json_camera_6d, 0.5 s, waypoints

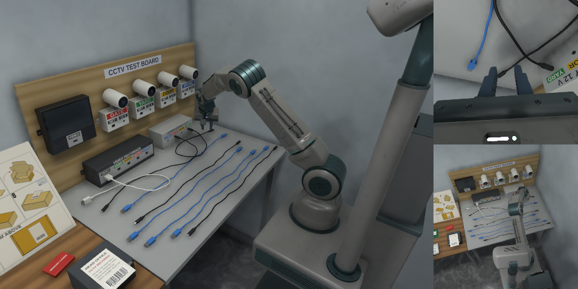R -48 -84 1411, -1 57 82, -100 -5 2, 28. Base. Camera 717, 3 -86 -51
{"arm": {"position": [-0.048, -0.084, 1.411], "rotation": [-0.054, 0.822, -0.567, -0.999, -0.050, 0.022], "gripper": 0.028}, "base": [0.000, 0.000, 0.000]}

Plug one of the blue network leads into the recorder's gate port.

{"arm": {"position": [0.026, -0.097, 1.442], "rotation": [-0.573, 0.687, -0.446, -0.794, -0.330, 0.511], "gripper": 0.028}, "base": [0.000, 0.000, 0.001]}
